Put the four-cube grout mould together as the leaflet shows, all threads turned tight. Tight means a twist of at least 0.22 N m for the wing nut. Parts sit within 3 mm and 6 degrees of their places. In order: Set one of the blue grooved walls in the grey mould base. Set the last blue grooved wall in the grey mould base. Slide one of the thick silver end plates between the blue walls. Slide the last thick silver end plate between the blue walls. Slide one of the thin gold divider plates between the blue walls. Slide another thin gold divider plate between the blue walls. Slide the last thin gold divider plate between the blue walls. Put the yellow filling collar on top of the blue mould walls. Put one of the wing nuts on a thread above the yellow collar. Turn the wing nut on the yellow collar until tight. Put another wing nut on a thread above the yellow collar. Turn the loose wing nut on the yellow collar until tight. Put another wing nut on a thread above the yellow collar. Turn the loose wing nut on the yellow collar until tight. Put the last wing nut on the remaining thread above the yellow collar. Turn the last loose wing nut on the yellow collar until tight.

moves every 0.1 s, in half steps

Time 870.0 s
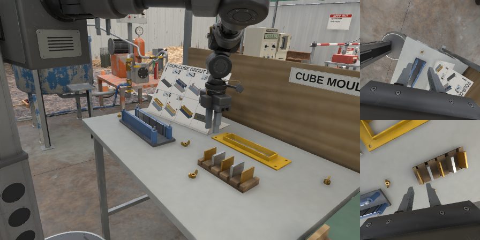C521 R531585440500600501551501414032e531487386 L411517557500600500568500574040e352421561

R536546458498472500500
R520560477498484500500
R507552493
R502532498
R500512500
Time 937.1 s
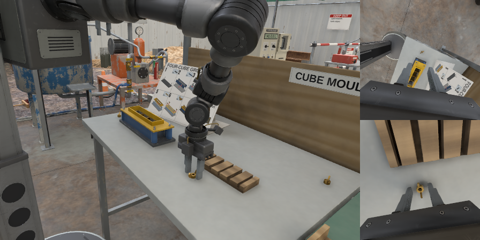C521 R515616421500600500567500426040e527501380 L411517557500600500568500574040e352421561

hold
hold
R500498500500500500460
hold
hold
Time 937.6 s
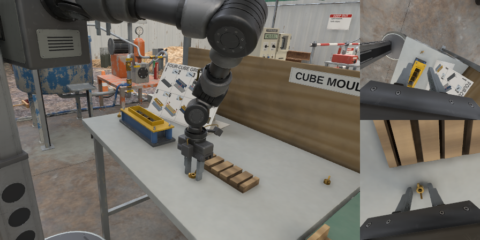C521 R514617420500600500567500426033e527501380 L411517557500600500568500574040e352421561

hold
hold
hold
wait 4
R500486500
R500466500
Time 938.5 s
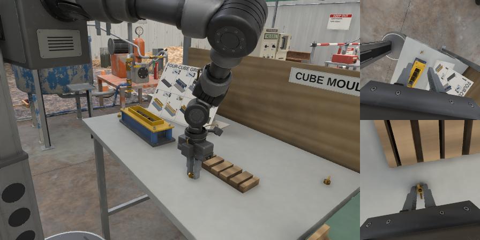C521 R514616420500600500568500426018e527501379 L411517557500600500568500574040e352421561

R500430502
R497400508
R489378528
R480376553500498502500
R470390588500494502500
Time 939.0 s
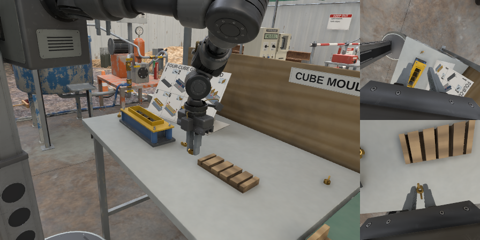C521 R513594425500600501568500426018e525493374 L411517556500600500568500574040e352421561

R461414615498492502500e547478624
R456446634498490500500e549484667
R452472642498490500500e542478686
R450490641500490500500e523476691
R451498639500490500500
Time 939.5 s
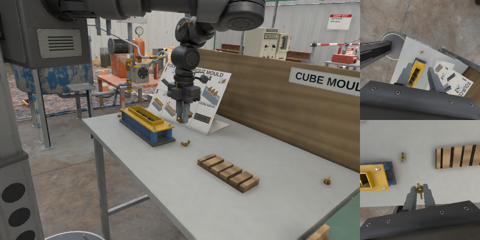C521 R503581455500600500573500431018e535489409 L411517557500600500568500574040e352421561

R455498628500492500500
R456500618502492500500
R464502601502494500500
R471506580502494500500
R480512555
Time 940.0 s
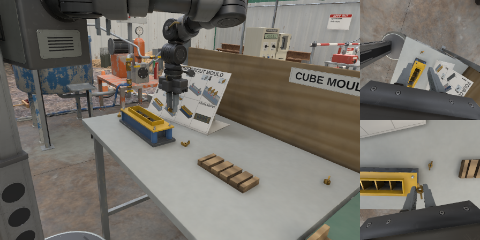C521 R495582479500600500577500436018e531488440 L411517557500600500568500574040e352421560

R488518534
R495518517500498500500
R499516506
R500510500
R500506500
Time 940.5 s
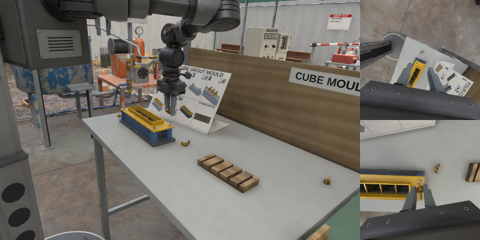C521 R493586486500600500578500437018e530491446 L411517557500600500568500574040e352421561

R500502500
hold
hold
hold
R500524500
R500546500e497528504
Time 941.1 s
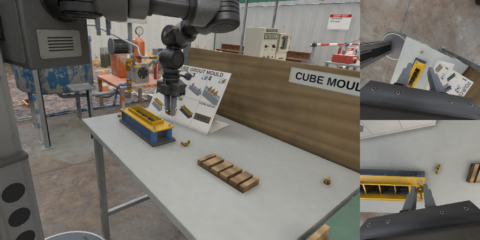C521 R493588486500600500578500437018e530492446 L411517557500600500568500574040e352421561

R498558498e495534507
R500550500
R500538500
R500526500500502500500
R500514500500514500500
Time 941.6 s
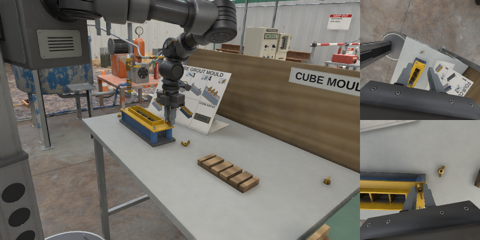C521 R493598486500600500577500437018e529499447 L411517557500600500568500574040e352421561

R500506500500530500500
R500504500500538500500
R500504500500538500500
R500504500500526500500
hold
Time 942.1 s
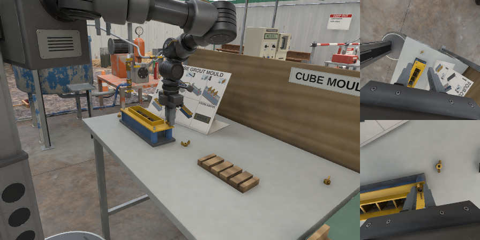C521 R493598486500600500560500420018e529500446 L411517557500600500568500574040e352421561

R500504500500504500500
hold
hold
R500502498500500500520
R500500498
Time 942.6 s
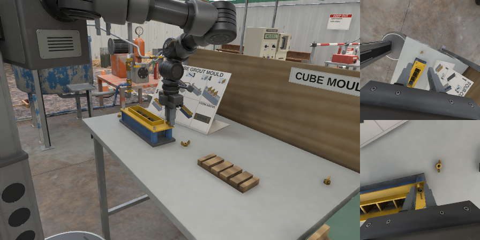C521 R493598486500600500559500419027e529500446 L411517557500600500568500574040e352421561

hold
R504498499
R522498504
R542498505
R549500497
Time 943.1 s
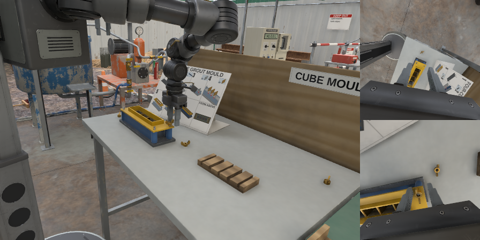C521 R498598486500600500559500419038e529500444 L411517557500600500568500574040e352421560

R542500481
R525500464
R505500452
R481500450
R461500458e501502492
